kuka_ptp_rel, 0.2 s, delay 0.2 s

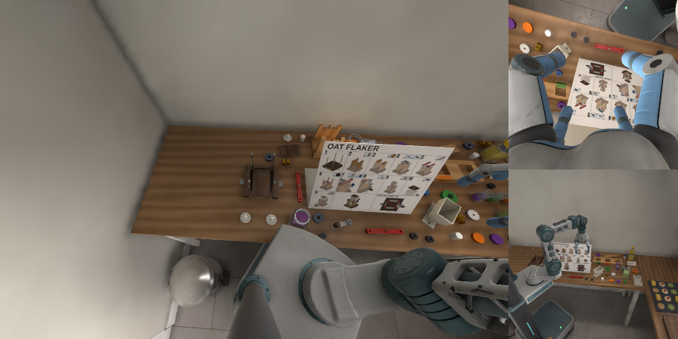R joints 49 -32 -9 101 -4 88 -102, 439 -203 345, 0 0 -100, 3 100 0, 119, tips 0 -68 158, 70 0 158, 0 70 158, -70 0 158. Torso joints 585. Base. Head 34 62. Camera -6 199 758, 39 26 -88, 56 -83 0

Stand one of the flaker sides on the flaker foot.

PTP_REL {A1 -5.47, A2 -1.12, A3 1.58, A4 -0.33, A5 1.49, A6 -1.21, A7 5.92}
GRIP(85.1)
SET_thumb({thumb_x 0.0, thumb_y 8.1, thumb_z 0.0})
SET_index({index_x -6.5, index_y 0.0, index_z 0.0})
SET_middle({middle_x 0.0, middle_y -6.4, middle_z 0.0})
SET_ring({ring_x 6.5, ring_y 0.0, ring_z 0.0})
